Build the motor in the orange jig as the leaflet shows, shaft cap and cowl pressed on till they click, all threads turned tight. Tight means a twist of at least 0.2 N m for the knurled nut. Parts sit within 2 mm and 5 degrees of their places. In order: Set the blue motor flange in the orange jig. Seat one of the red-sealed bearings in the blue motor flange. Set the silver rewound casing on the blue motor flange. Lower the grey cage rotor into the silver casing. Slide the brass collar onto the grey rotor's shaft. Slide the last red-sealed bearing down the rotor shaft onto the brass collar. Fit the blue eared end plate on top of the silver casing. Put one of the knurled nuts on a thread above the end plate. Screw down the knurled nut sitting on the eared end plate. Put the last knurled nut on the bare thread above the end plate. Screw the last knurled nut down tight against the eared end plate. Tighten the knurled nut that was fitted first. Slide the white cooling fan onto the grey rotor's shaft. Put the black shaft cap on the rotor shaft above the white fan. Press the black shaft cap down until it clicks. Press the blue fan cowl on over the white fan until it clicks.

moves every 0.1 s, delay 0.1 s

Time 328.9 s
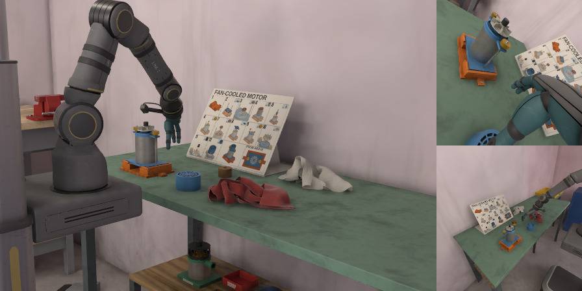C512 R465581660500600499512501599081t513483600i518595601m503596602e434485579

R532535478501490500500
R524526484501493500500
R513515491500496500500
hold
R502502499
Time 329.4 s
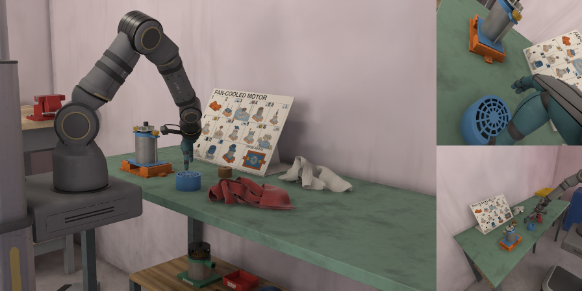C512 R476593652500600500500500600081t513483600i518595601m503596602e452493575

hold
hold
R500507499
R500514499499499500500
R500519499
R500520500
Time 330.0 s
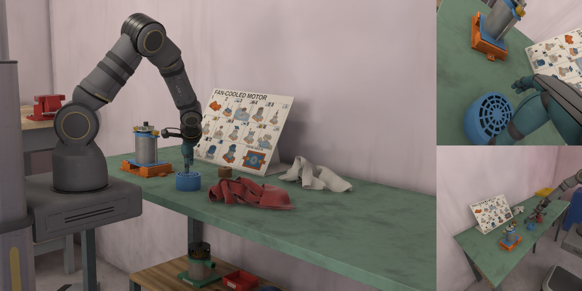C512 R476597652500600500500500600081t513483600i518595601m503596602e454495576

R500517500
R500514500
hold
hold
hold
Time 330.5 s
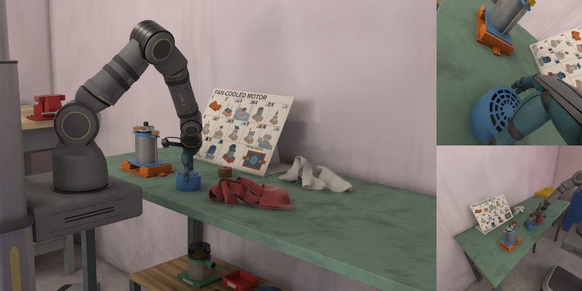C512 R476603652500600499499501600081t513483600i518595601m503596602e459499576

hold
Rt500505503i500495503m500495503
hold
Rt500506503i500494503m500494503
Rt500507502i500494502m500494501
Rt500506502i500495502m500494500
Rm500495500
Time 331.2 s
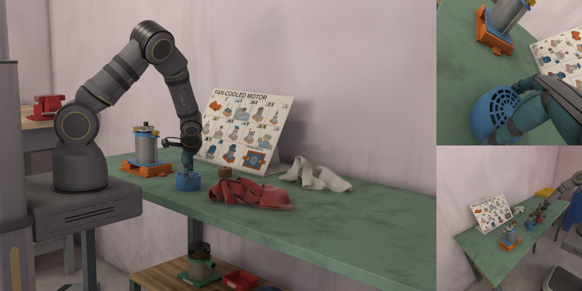C512 R476603652500600499499501600081t513489603i518589604m503589605e459499576

Rt500497499m500495500
Ri500499500m500495500
Rm500495500
Ri500501500m500495500
Rm500495500
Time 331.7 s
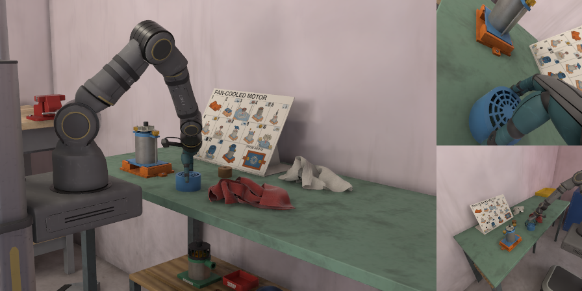C512 R476603652500600499499501600081t513487602i518585606m503580605e459499576

Rm500499500
Rt500510503i500496501m500498500
Rt500518504i500491502m500495500
Rt500523504i500488502m500492500
hold
Ri499490502
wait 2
R501490500
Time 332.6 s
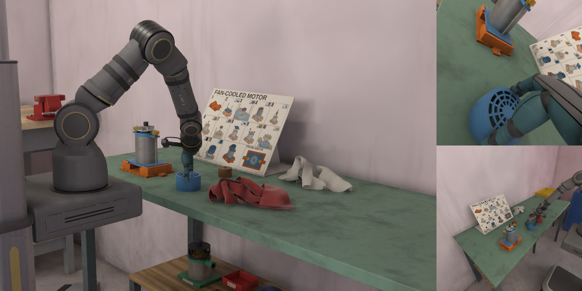C512 R476603652500600499499501600078t513490603i518582606m503578605e459499576

R500477501500501500500
R497459504500502500500
R493446508500504500500
R488441516500507500500
R482441524500511500500
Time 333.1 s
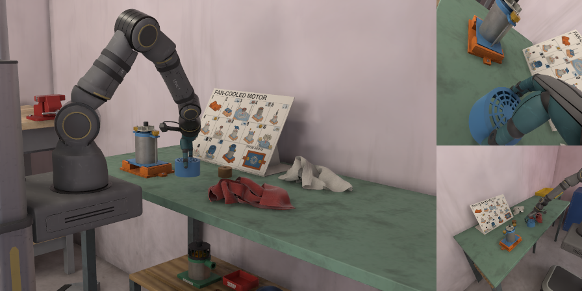C512 R475589654500600499502501600077t513490603i518582606m503578605e450492576

R476447533500515500500
R472453539501518500500
R468458544501520500500
R467462547501522500500
R465463548501522500500
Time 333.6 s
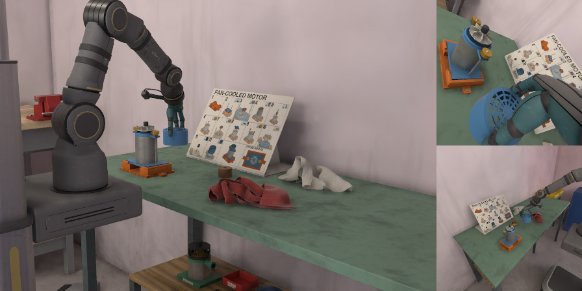C512 R464568669500600499525501597077t513490603i518582606m503578605e430485580

R465464549501522500500
R465465548501523500500
R465466549502523499500
R464470549502523499500
R465479548502523499500
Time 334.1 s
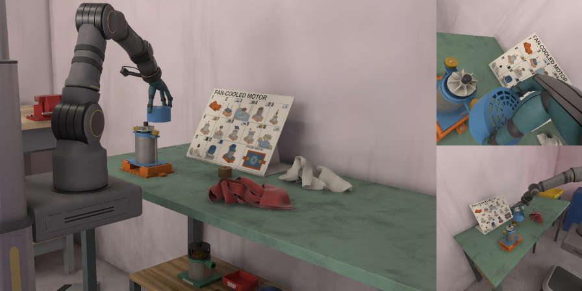C512 R449553690500600500555500583077t513490603i518582606m503578605e422486590

R469502542501520500500
R475524534501516500500
R485534521501510500500
R493531510
R499520503
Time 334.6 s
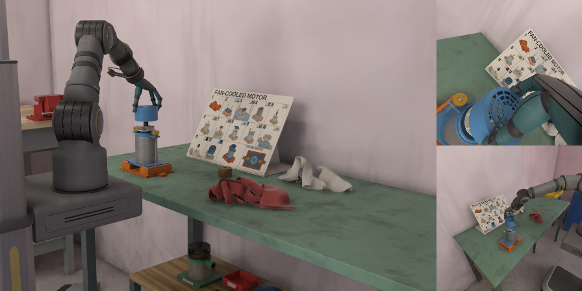C512 R438558705500600501574499567077t513490603i518582606m503578605e417496607

hold
hold
hold
hold
R501505499499500501500
R501511500
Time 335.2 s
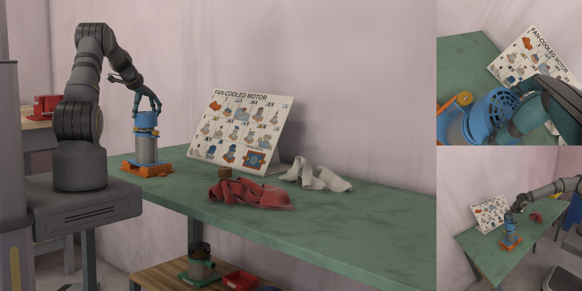C512 R438561706500600501574499567077t513490603i518582606m503578605e416498609

R501515500499500501500
R501515500499500501500
R501512499
R501509499
R501506499
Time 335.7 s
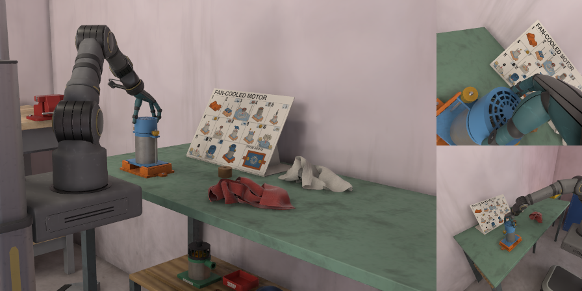C512 R438567706499600500574501567077t513490603i518582606m503578605e416499611

hold
Rt499520504m501492500
hold
hold
hold
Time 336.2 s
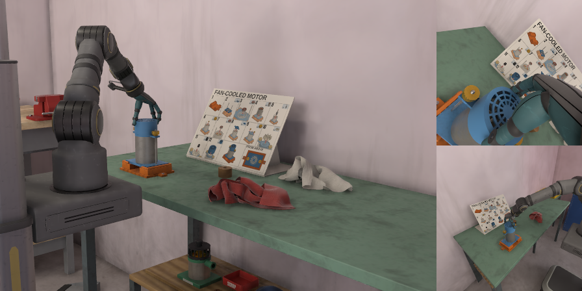C512 R438568706499600500574501567079t513489603i518582606m503579605e416500611

R501505499t500531503i499485502m501489499
R501509499t500534503i499483502m500488499
R501512499t500534503
R501515499i499482502
R501515499t501535502i499481502
R501514499
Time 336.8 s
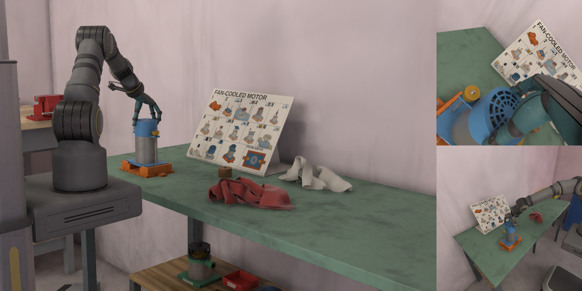C512 R438569706499600501574500567078t512490603i518583606m503578605e416500611

R501508499
R501502498
R501498498
R501495499
hold
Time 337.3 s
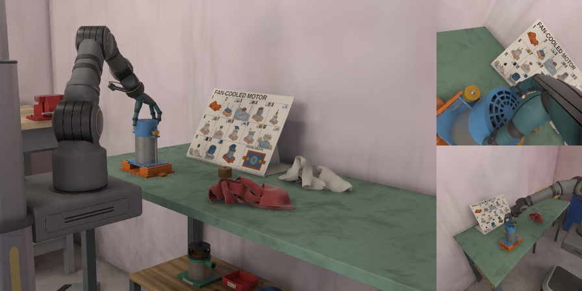C512 R438568706499600500574501567077t513491603i518583606m503578605e416500611

hold
R501496498
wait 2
R501498499t500526503i499486502m500492499
Rt500509502i500495501m500497500
R501491499t500499500i500501500m500501500
R501482498t500499500i500501500m500501500
R500466498t500499500i500503499m500502500
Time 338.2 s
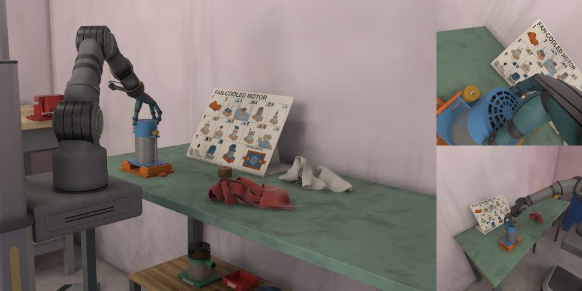C512 R438568706499600500574501567079t513489603i518582606m503579606e416500611

R500456499i500504499m500503500
R500447500t500497499i500508497m500509500
R501446499t500496498i500512495m500513498
R501454499t500497498i500509496
R501466499i500506497
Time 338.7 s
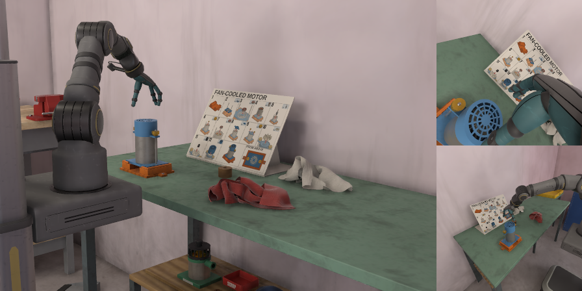C512 R438550706499600500574501567081t513487602i518588605m503588605e417497608

R501481499i500503498
R501491499t501500500
Rt500501500
hold
hold
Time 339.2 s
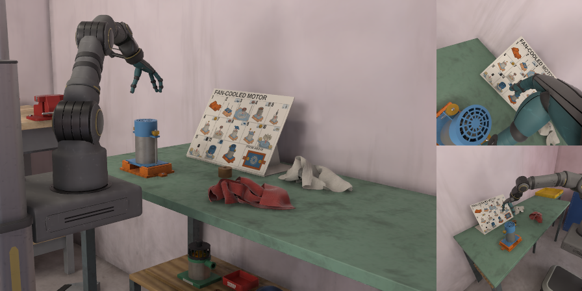C512 R438541706499600500574501567081t513485601i518590604m503593604e417497608

Rt500499500
hold
hold
hold
hold
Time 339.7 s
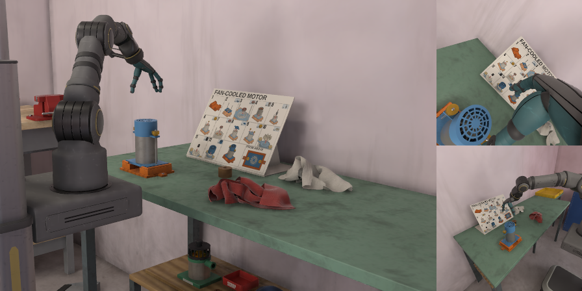C512 R438541706499600500574501567081t513485601i518590604m503593604e417497608

hold
hold
Ri500503498
hold
hold
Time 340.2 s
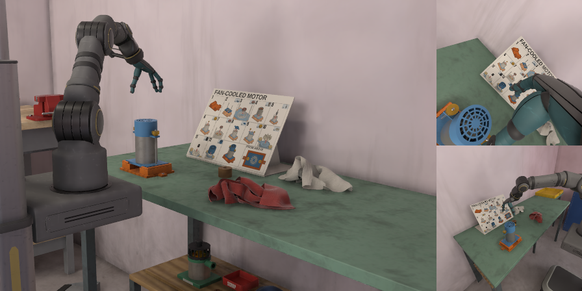C512 R438541706499600500574501567081t513485601i518590604m503593604e417497608

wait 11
Ri500503498
done
